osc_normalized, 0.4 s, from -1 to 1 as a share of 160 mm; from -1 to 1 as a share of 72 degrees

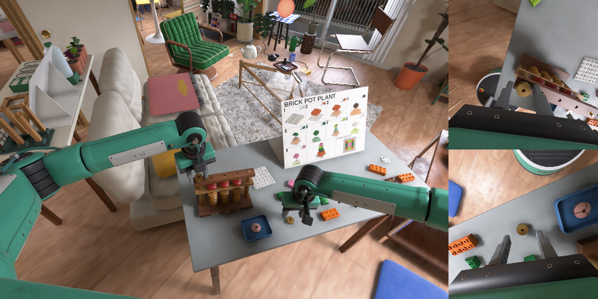R 523 -189 816, -1 1 -100, -18 98 1, 50. L 543 145 962, 0 0 -100, 53 -84 0, 39. Base. Head 7 47. Camera 135 10 1550, 67 8 -74, 12 -99 0

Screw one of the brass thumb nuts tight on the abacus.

[0.000, 0.000, 0.000, 0.000, 0.000, 0.000, 0.08, 0.002, -0.002, 0.002, -0.002, 0.001, 0.631, 0.29, 0.000, 0.000, 0.000, 0.000, 0.000]
